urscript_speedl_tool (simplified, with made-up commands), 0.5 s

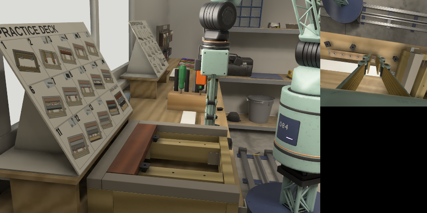R 175 328 971, 0 100 0, -14 0 -99, 17. Base. Camera 388, 1 28 96, 100 -3 0

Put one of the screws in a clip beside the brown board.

speedl(in_tool([0.000, 0.000, 0.026, 0.00, 0.00, 0.00]), a=5)
rq_move(230)
set_base([0.000, 0.000, 0.000])
